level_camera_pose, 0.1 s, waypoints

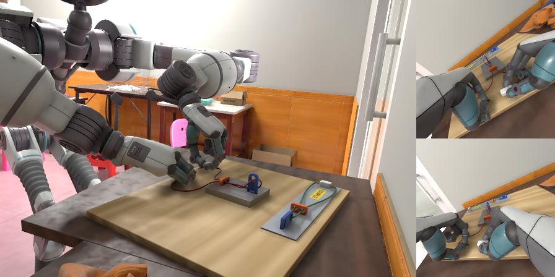R -38 269 746, 54 57 62, 76 0 -65, 0, tips 25 43 153, 24 71 154, 9 54 87. L 12 277 814, 5 100 -6, -81 8 58, 0, tips 24 -49 133, 28 -66 135, 9 -56 79. Base. Camera 1078, 1 24 97, 100 -6 0
R491567437554557562576500435000t500500500i500500500m500500500 L503569454505600494419508558000t500500500i500500500m500500500 B500500500

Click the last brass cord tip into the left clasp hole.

R491568436554557562576500435001t503540481i508464481m500500496 L501570450506600492415509553000t504477485i505522484
